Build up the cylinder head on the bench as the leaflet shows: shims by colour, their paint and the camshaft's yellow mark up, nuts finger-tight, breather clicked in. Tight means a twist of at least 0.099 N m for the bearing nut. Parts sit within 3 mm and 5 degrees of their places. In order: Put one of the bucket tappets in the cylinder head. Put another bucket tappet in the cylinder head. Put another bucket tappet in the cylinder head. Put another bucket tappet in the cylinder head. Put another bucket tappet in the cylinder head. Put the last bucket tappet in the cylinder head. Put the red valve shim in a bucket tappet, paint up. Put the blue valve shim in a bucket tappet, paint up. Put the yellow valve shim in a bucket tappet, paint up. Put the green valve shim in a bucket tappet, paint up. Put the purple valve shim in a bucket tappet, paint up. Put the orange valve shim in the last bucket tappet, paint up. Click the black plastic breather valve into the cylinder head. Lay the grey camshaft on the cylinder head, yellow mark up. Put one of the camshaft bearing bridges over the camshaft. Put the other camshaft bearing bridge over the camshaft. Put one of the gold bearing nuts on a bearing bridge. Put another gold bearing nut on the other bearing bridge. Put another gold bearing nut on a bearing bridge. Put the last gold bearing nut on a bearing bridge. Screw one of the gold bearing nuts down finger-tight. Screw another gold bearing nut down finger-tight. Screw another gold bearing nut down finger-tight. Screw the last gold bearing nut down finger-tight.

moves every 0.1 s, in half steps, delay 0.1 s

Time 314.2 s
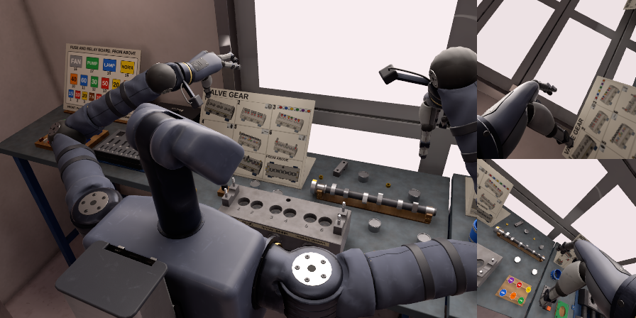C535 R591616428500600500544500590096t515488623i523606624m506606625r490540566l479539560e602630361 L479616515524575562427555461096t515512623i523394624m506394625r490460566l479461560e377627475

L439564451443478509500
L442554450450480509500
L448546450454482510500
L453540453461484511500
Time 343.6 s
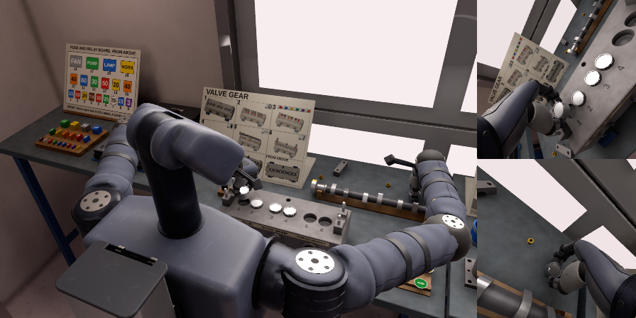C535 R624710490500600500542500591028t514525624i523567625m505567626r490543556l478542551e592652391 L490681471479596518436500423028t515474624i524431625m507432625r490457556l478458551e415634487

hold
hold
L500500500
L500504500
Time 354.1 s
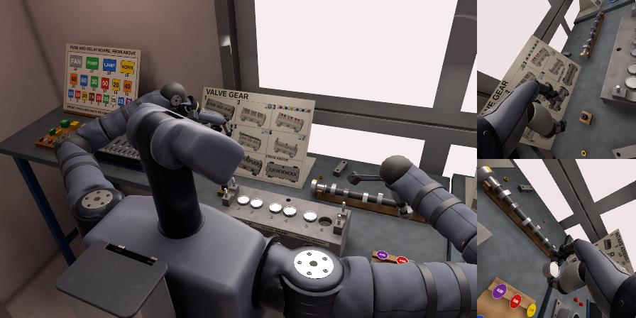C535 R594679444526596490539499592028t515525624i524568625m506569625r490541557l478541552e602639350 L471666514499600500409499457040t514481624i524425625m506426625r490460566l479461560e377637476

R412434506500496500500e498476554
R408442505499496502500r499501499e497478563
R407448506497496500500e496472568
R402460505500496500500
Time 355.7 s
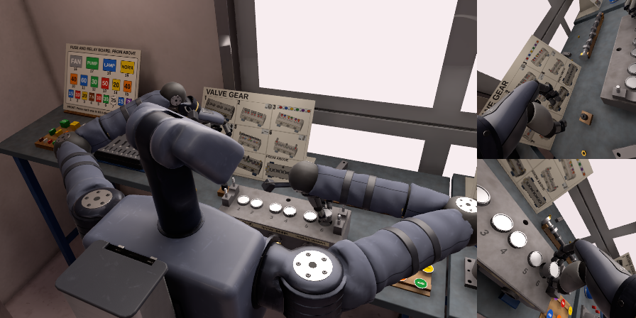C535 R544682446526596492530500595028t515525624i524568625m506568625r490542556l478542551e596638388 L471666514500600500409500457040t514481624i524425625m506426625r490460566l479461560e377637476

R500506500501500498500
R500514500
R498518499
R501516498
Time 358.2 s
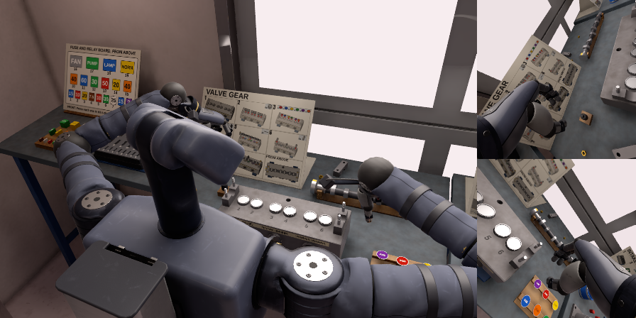C535 R571675435512599497518500598033t515523624i524571626m506571625r490541565l478540558e602636346 L471666513500600500409500457040t514481624i524425625m506426625r490460566l479461560e377637475

R576568467501492511500l501500501
R572572469501492511500
R566572473503492512500l501499501
R553564478504494508500
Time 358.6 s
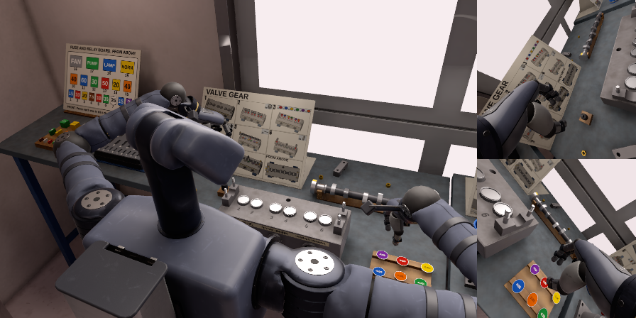C535 R586690428503600499511501599033t515523624i524571626m506571625r490540566l479540559e597637327 L471666513500600500409500457040t514481624i524425625m506426625r490460566l479461560e377637475

R538550484502496504500
R519528492
hold
hold
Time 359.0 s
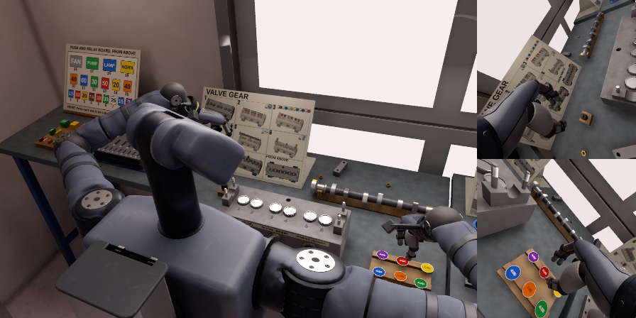C535 R593699425500600500508500600033t515523624i524571626m506571625r490540566l479539560e596637322 L471666513499600500409500457040t514481624i524425625m506426625r490460566l479461560e377637475

hold
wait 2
R497500500
hold
hold
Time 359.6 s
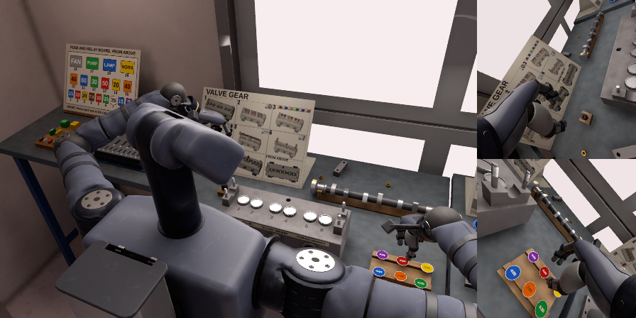C535 R593699425500600500508500600033t515523624i524571626m506571625r490540566l479539560e596637322 L471666513499600500409500457040t514481624i524425625m506426625r490460566l479461560e377637475

hold
R500514500
R500528500
R500540500
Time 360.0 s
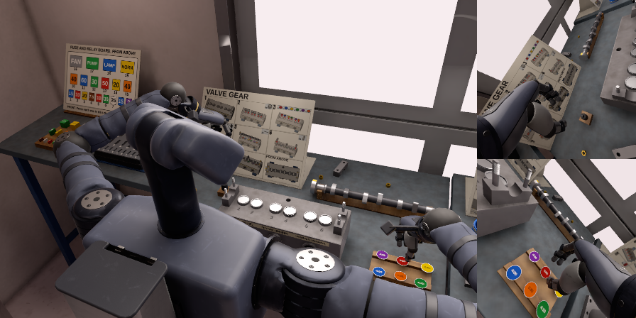C535 R593701425500600500508500600033t515523624i524571626m506571625r490540566l479539560e596637323 L471666513499600500409500457040t514481624i524425625m506426625r490460566l479461560e377637475

R500542500
R498536499
R500526500t500503500i500495500m500496500
R500516500t500504500i500494500
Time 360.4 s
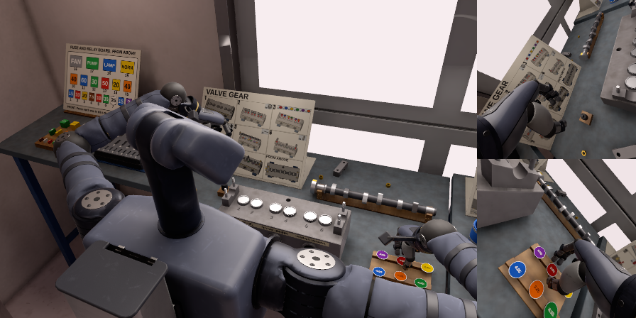C535 R593709425500600500508500600033t515523624i524571626m506571625r490540566l479539560e597638324 L471666513499600500409500457040t514481624i524425625m506426625r490460566l479461560e377637475

Rt500504500i500494500m500496500
Rt499504500i500500499m500496500
Rt499499500m500495500
Rt500502499i499495499m500499499
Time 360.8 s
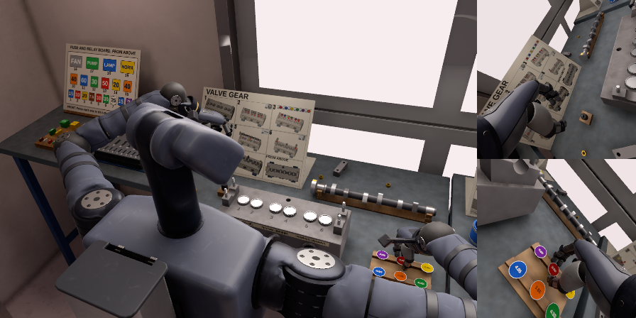C535 R593711426500600501508499600026t515526624i524568625m506566625r490540566l479539560e597639325 L471666514499600500409500457040t514481624i524425625m506426625r490460566l479461560e377637475

Rt501507498i499492499m500498498r500500497l500500498
Rt501509498m500499499l501500497
Rm500497499r500500497
Rt500506499r500500497l501500497
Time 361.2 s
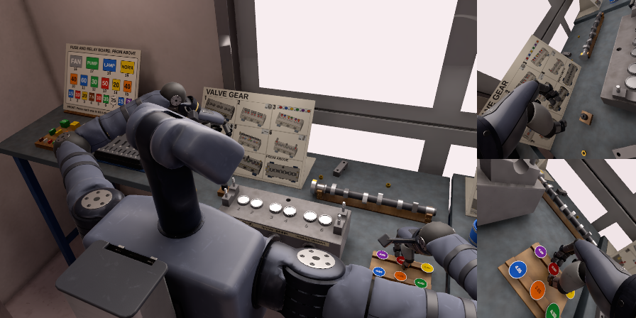C535 R593711426500600501508499600024t515528624i524567626m506567625r490540564l479539557e597639325 L471666514499600500410500457040t514481624i524425625m506426625r490460566l479461560e377637475

R500502497 L501498498
R500498497r500500497l500500498
R500480497r500501497l500500498
R497456500
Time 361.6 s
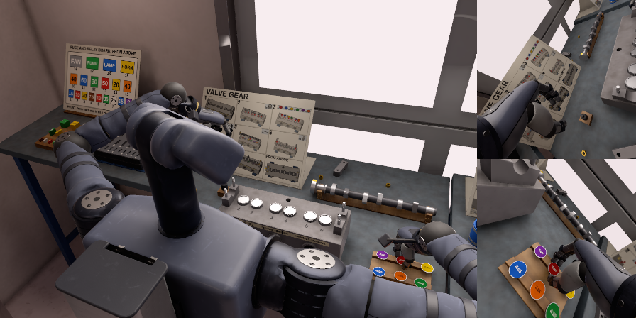C535 R593710425500600500508500600024t515528624i524567626m506566625r490540560l479539555e597639325 L471666514499600500410499457040t514481624i524425625m506426625r490460566l479461560e377637476

R492424504500502500500t501505499i499495499r500501497l500501498 L498500499
R484406508500504500500t501504499i499496499m500498499r500501498
R469400514500504500500l500501499
R457406520497504500500t501506499r500501500l500501500
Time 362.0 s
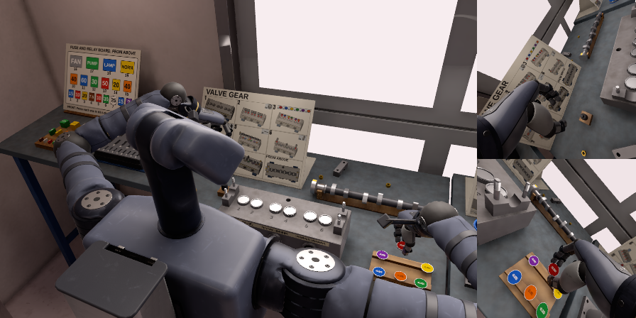C535 R590693426500600501510499599025t515526624i524566625m506566624r490541557l479540552e596637323 L471666513499600500409500458040t514481624i524425625m506426625r490460566l479461560e377637475

R441418528499506502500t501507499
R429430533500506500500t501508498i500496499r500501499l500501500
R419442536500504500500l500501499e522496573 Le499500502
R413454541500504500500i499495499e523492588
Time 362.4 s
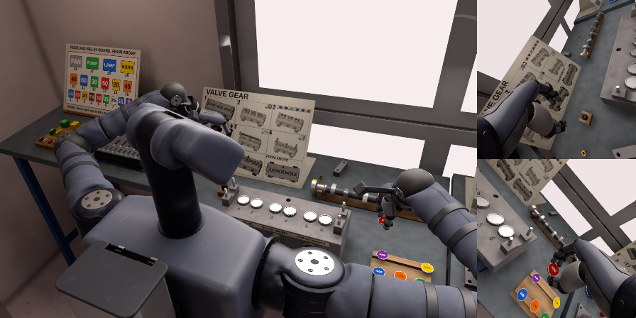C535 R577676432500600500514500599024t515527624i524566625m506566624r490542557l478541552e599637330 L471666513499600500410499457040t514481624i524425625m506426625r490460566l479461560e377637475

R409466543500506500500m500497500e520492601
R404478542e512496613
R403486544500504500500e503492621 Le499500502
R403492544500506500500e493490626
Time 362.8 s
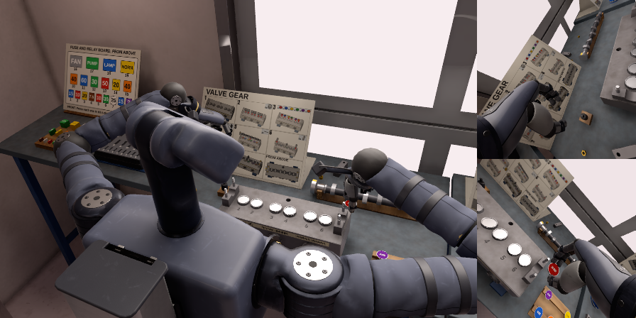C535 R557670441500600500518500598024t515527624i524566626m506566625r490542557l478542551e602636352 L471666513499600500409499457040t514481624i524425625m506426625r490460566l479461560e377637475

R403496544500506500500e480488631
R402502545500504500500
R403506544500504500500
R403510544500506500500t501506499i500496499m500498499
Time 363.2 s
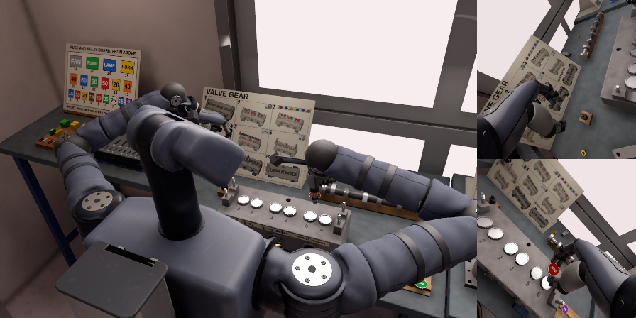C535 R535669451501600500522500598024t515527624i524566626m506566625r490542557l478542551e599634380 L471666513499600500410499457040t514481624i524425625m506426625r490460566l479461560e377637476

R404514542502506501500t501504499m500499499
R403518541502504501500r500500501l501500501
R404522542500504500500t501505499l501499501e424500598
R404524542500506500500i499497499e418498590
